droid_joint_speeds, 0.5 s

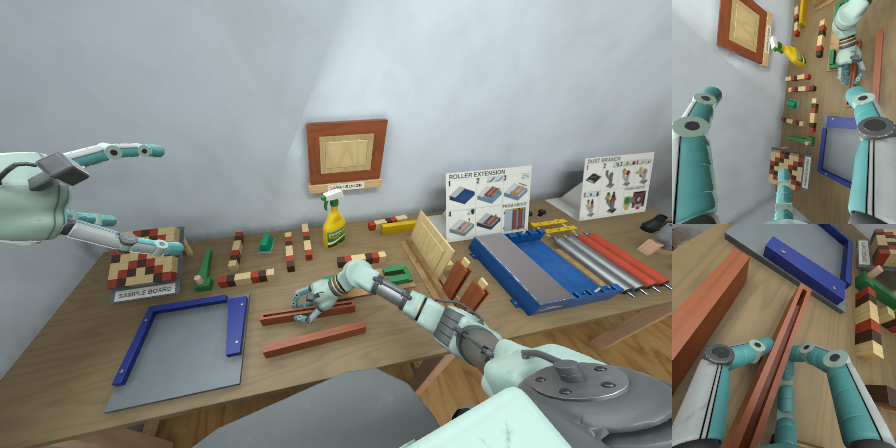R joints 28 28 -42 85 100 -67 48, 494 -48 37, 14 78 -60, 98 -17 0, 14, tips 0 -22 146, 6 8 143, -9 9 142. L joints 87 51 -42 132 -125 102 -115, 454 138 517, 58 -53 -62, -81 -41 -42, 142, tips 0 82 147, 71 -41 147, -71 -41 147. Torso joints 504. Base. Head -21 40. Camera 106 -30 708, 71 -27 -64, -36 -93 0

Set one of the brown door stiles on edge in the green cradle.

[0.10, 0.10, 0.00, 0.28, 0.00, -0.11, 0.36, 1.00, 0.000, 0.008, -0.004, -0.018, -0.005, -0.013, 0.019, -0.006, -0.012, 0.00, 0.00, 0.00, 0.00, 0.00, 0.00, 0.00, 0.00, 0.000, 0.000, 0.000, 0.000, 0.000, 0.000, 0.000, 0.000, 0.000, 0.000, 0.000, 0.000, 0.000, 0.00, 0.00]
